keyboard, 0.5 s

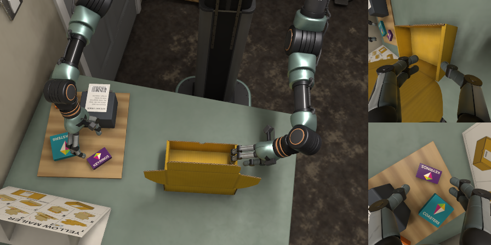R -301 1175 503, 18 95 -27, -49 -15 -86, 81, tips 0 -50 146, 12 48 147, -12 48 147. L 193 1151 433, -64 77 4, 77 64 -5, 44, tips 0 31 146, 12 -30 147, -12 -30 147. Base. Camera 1278, 1 90 44, 100 -1 0

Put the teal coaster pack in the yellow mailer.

R> a46 f5 w10 i5 e20 l1 z12 thumb 0 -4 0 index 0 4 0 middle 0 4 0
